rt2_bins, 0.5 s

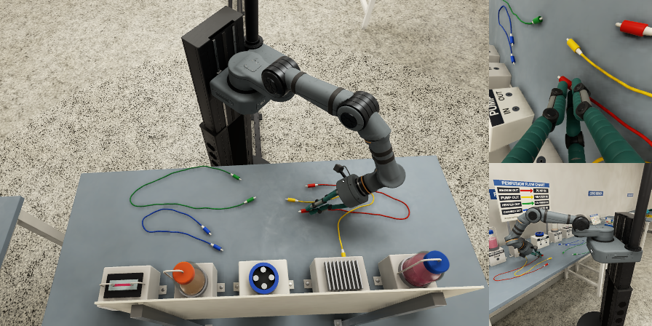R 523 -185 43, -48 -55 -69, -44 83 -35, 10. Base. Camera 668 -635 1122, -37 35 -86, 74 67 -5

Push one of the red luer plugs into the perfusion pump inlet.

0 122 94 140 123 155 192 254 128 128 128
